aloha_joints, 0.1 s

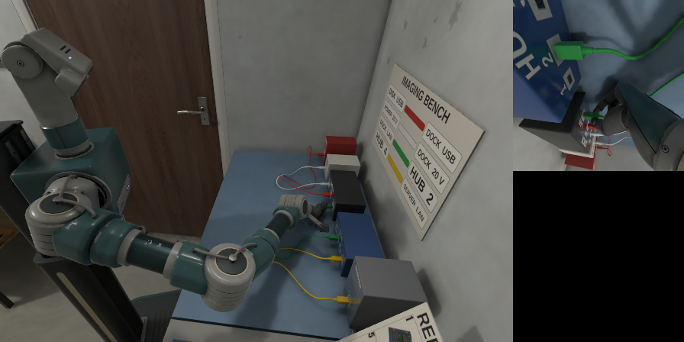R joints 75 25 -92 74 -118 33 32, 736 32 859, 84 53 -11, -15 4 -99, 1, tips 13 34 124, 16 55 126, 7 45 63, -10 43 56, -22 42 51. Torso joints 637. Base. Camera 377 -578 1509, 15 80 -59, 98 -19 -1
[1.312, 0.439, -1.611, 1.299, -2.067, 0.577, 0.564, 0.01, 0.013, 0.034, 0.124, 0.016, 0.055, 0.126, 0.007, 0.045, 0.063, -0.010, 0.043, 0.056, -0.022, 0.042, 0.051, 0.637, 0.000, 0.000, 0.000]

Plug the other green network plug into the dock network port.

[1.313, 0.436, -1.611, 1.291, -2.063, 0.575, 0.559, 0.00, 0.016, 0.052, 0.118, 0.019, 0.036, 0.118, 0.006, 0.045, 0.062, -0.010, 0.043, 0.056, -0.021, 0.042, 0.051, 0.637, 0.000, 0.000, 0.000]
